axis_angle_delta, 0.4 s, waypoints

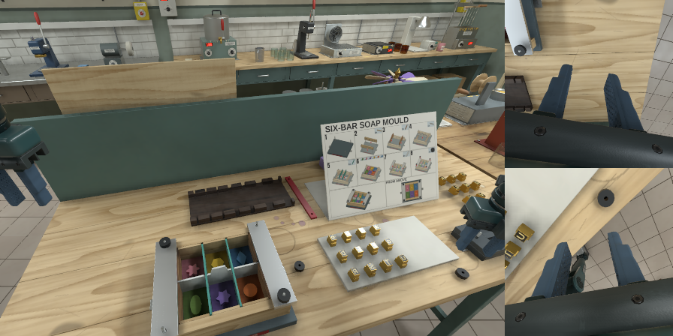R 455 -498 129, 0 0 -100, -32 -95 0, 41. L 419 371 315, 0 0 -100, 0 100 0, 36. Base. Head 0 36. Camera 117 0 594, 81 0 -59, 0 -100 0

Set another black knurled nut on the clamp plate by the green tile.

right position: 0.8 -3.6 -4.5; rotation: -0.05 0.03 1.00 5.1
left position: 0.0 0.0 0.0
base: 0.0 0.0 0.0
